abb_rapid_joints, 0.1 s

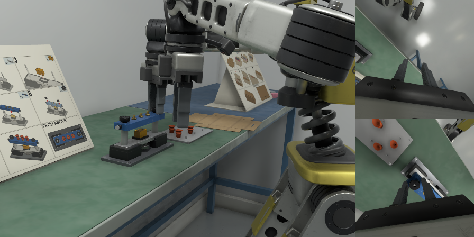R joints 84 30 -82 109 -93 96 -137, 393 -77 109, 0 0 -100, -58 81 0, 34. L joints 91 79 -76 134 101 -101 -110, 301 288 167, 0 0 -100, -25 97 0, 36. Torso joints 409. Base. Camera 255 1020 331, 7 -97 -22, -100 -8 5
T_ROB_R: MoveAbsJ [84.0,30.0,-82.3,109.2,-93.4,96.2,-137.1], vmax, fine, tool0;
T_ROB_R: g_MoveTo 34.3;
T_ROB_L: MoveAbsJ [90.7,78.9,-75.7,133.9,100.6,-100.6,-109.8], vmax, fine, tool0;
T_ROB_L: g_MoveTo 35.8;
Set_torso [409.0];
Set_base [0.0,0.0,0.0];

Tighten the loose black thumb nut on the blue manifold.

T_ROB_R: MoveAbsJ [84.0,30.0,-82.3,109.1,-93.4,96.2,-137.7], vmax, fine, tool0;
Set_base [-0.1,0.0,0.0];
